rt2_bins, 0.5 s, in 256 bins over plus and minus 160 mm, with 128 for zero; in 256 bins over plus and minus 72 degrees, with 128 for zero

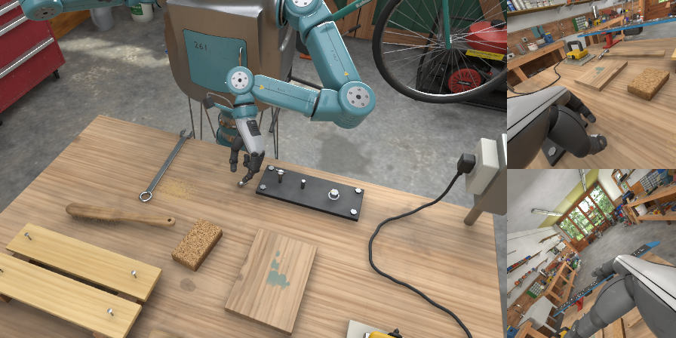R 449 -11 1340, 33 93 -13, 93 -35 -10, 96, tips 15 -12 123, 21 106 124, 4 106 125. L 477 205 911, 36 -20 -91, -48 -88 1, 17, tips 15 -25 124, 16 -69 125, 6 -43 74. Camera 1059 448 1609, -64 -23 -74, -34 94 0

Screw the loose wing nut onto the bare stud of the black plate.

0 128 128 128 128 128 128 0 128 128 128 128 128 128 128 128 128 127 130 115 121 120 147 211 128 128 128 128 128 128 128 128 128
